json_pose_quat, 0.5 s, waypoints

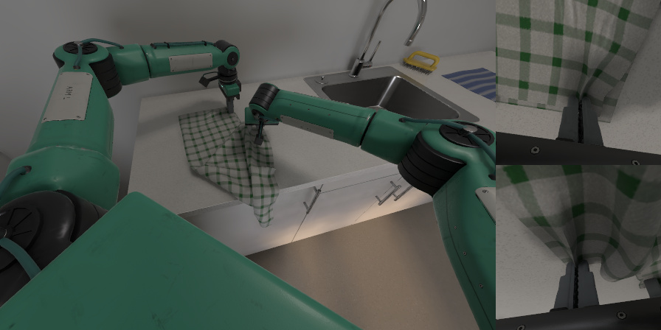R 639 285 927, 48 29 -83, -52 86 0, 2. L 670 437 925, 0 0 -100, 61 79 0, 3. Camera 122 41 1384, 55 32 -77, 50 -87 0
{"right": {"position": [0.639, 0.285, 0.927], "rotation": [0.282, -0.256, 0.921, 0.079], "gripper": 0.002}, "left": {"position": [0.670, 0.437, 0.925], "rotation": [0.001, 0.323, 0.946, 0.000], "gripper": 0.003}}

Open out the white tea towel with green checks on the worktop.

{"right": {"position": [0.636, 0.279, 0.940], "rotation": [0.278, -0.256, 0.922, 0.078], "gripper": 0.003}, "left": {"position": [0.661, 0.437, 0.940], "rotation": [0.010, 0.309, 0.951, -0.010]}}
